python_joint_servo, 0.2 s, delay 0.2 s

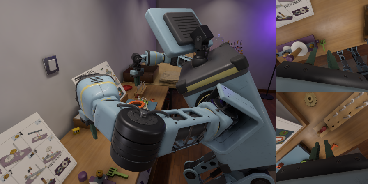R joints 122 58 -87 87 -89 95 54, 555 -397 138, 0 0 -100, -43 -90 0, 18. L joints 150 57 -110 107 -73 91 17, 484 310 210, -1 -1 -100, -49 -87 1, 34. Torso joints 362. Base. Camera 168 761 620, 29 -86 -41, -95 -30 -4
right.servo_j([2.129, 1.013, -1.516, 1.517, -1.558, 1.654, 0.948])
right.gripper.move(0.018)
left.servo_j([2.612, 0.996, -1.912, 1.862, -1.273, 1.588, 0.305])
left.gripper.move(0.034)
torso.move(0.362)
base.move(0.000, 0.000, 0.000)

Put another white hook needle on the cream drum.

right.servo_j([2.079, 0.990, -1.512, 1.192, -1.600, 1.605, 0.248])
